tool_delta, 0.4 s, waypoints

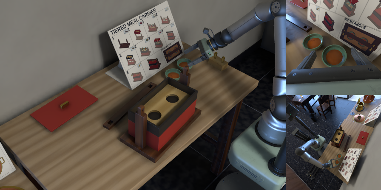R 243 1003 1393, -83 56 -6, -7 0 100, 100. Base. Camera 1849, 1 67 74, 100 -1 0

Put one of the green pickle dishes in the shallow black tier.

R477500529 B500500500
